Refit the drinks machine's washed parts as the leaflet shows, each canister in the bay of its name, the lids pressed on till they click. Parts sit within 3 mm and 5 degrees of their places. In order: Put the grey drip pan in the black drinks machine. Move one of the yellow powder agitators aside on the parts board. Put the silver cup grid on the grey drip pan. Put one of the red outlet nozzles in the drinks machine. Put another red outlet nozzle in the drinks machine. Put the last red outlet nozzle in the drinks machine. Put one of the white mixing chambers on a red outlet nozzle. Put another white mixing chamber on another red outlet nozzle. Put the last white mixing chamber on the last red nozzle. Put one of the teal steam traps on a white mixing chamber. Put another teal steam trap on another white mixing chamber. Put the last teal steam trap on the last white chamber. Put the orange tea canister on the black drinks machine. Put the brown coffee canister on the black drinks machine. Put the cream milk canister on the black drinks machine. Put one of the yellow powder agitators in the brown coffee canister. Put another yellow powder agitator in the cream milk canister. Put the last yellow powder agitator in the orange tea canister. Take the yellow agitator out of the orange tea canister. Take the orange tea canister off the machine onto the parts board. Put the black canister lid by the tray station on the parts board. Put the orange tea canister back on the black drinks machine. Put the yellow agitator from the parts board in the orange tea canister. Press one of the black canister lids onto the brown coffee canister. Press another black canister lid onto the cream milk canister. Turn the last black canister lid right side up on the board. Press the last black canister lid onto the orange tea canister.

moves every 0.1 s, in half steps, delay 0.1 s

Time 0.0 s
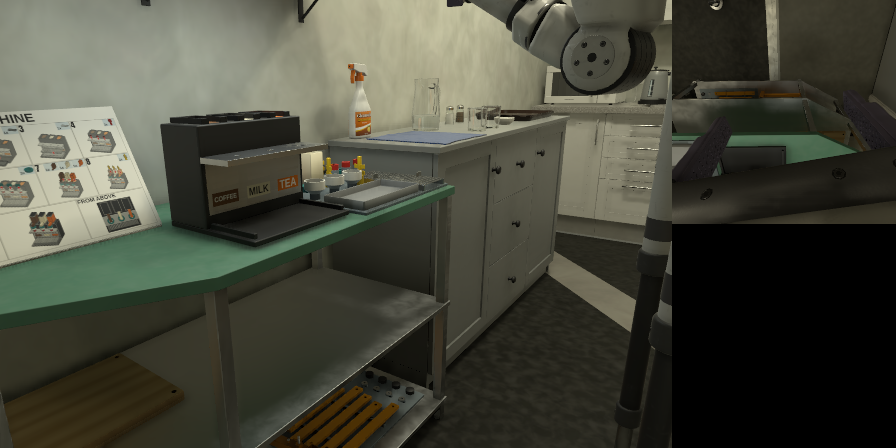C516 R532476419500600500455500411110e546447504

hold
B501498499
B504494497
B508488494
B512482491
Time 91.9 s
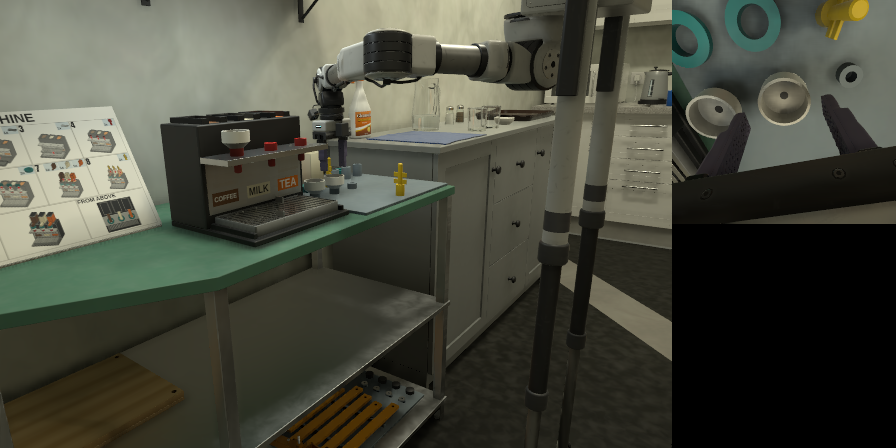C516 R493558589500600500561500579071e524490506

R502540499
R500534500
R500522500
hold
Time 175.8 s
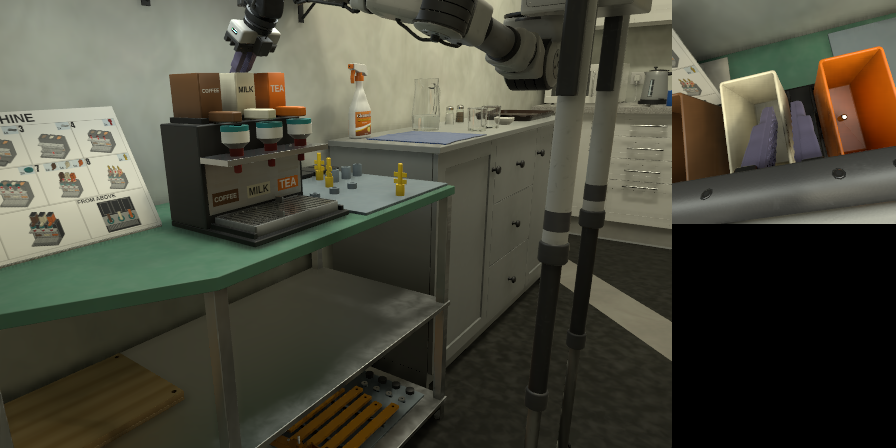C516 R441496545451579538561500579015e545472478

R506442499498502501500
R535442501498514501500
R565468502500526500511
R585490501502532499500
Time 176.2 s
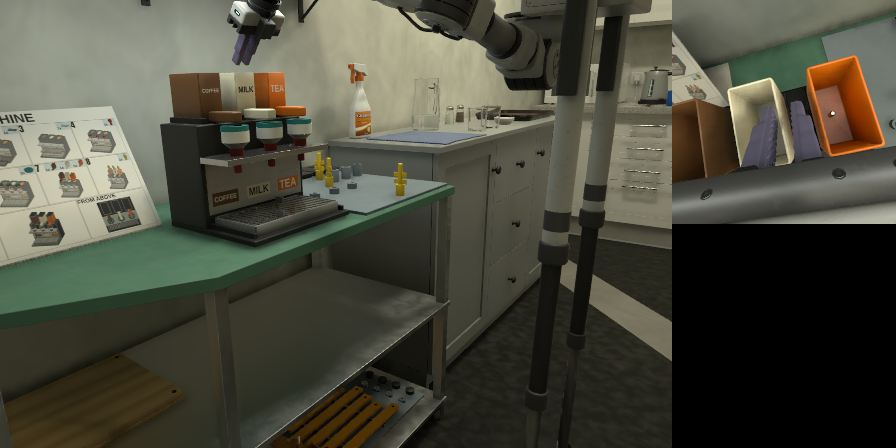C516 R446486545453579540566501575015e546468479

R594504500502536499500
R599516502500538500500
R600520503500538500500
R600524506499538498500
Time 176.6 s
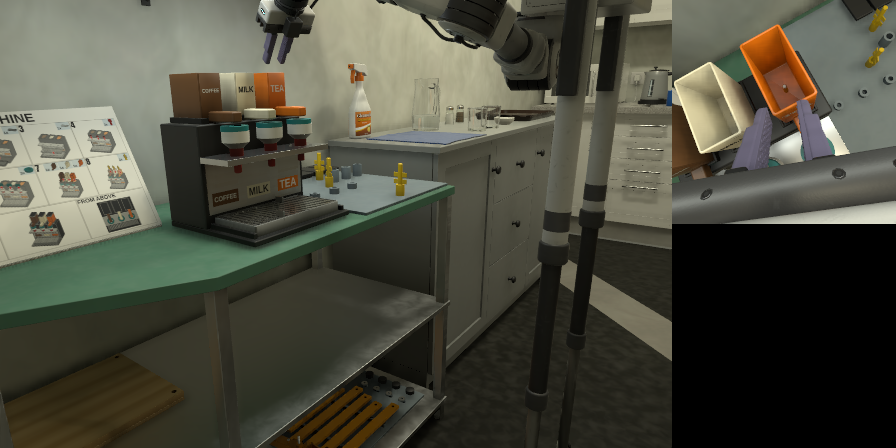C516 R465488545465579551583501556026e555473470

R599530509499540498500
R597538514499540498500
R595544518498540497500
R592550524498540497500
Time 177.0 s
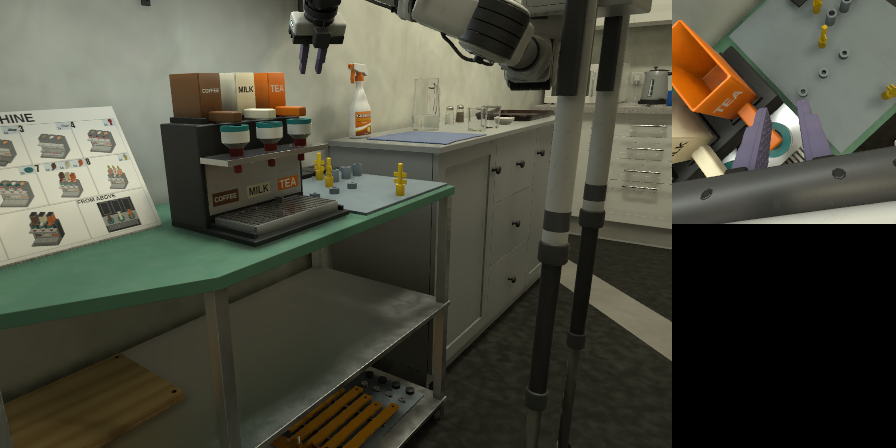C516 R488495548482580558596501528026e563484462

R588558531497538499500
R585564537497538499500
R582564541497538499500
R579566543499540498500
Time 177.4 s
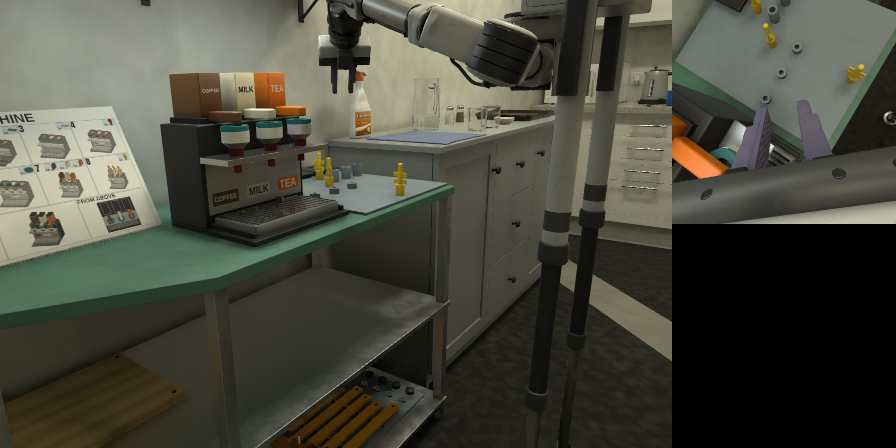C516 R505508555499581559600501501026e564494461

R576566545499540498500
R573566549499538498500e484534512
R571566550500538500500
R571566550498538501500
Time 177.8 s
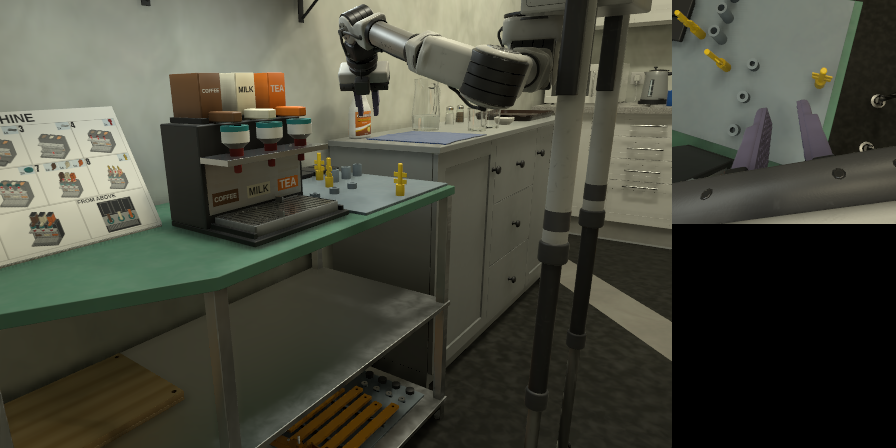C516 R519520564513581557597500477026e562500462

R569568549498538501500
R567568550498538501500
R564566549498536501500
R553554541498530501500
